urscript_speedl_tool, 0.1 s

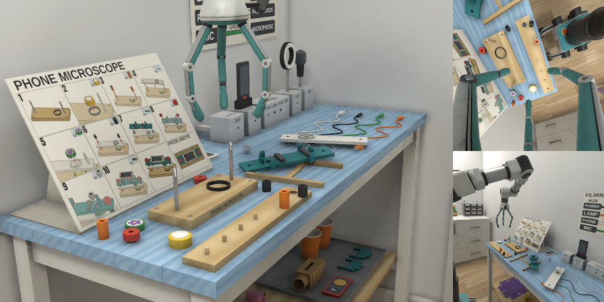R -5 203 955, 1 100 0, 10 0 -99, 95, tips 0 -53 200, 47 28 200, -47 27 200. Base. Camera 412, -1 28 96, 100 3 0

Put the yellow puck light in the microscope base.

speedl(in_tool([-0.127, 0.083, 0.120, -0.07, -0.03, -0.70]), a=5)
rq_move(146)
set_thumb([0.000, 0.037, 0.000])
set_index([-0.031, -0.014, 0.000])
set_middle([0.032, -0.019, 0.000])
set_base([0.000, 0.000, 0.00])
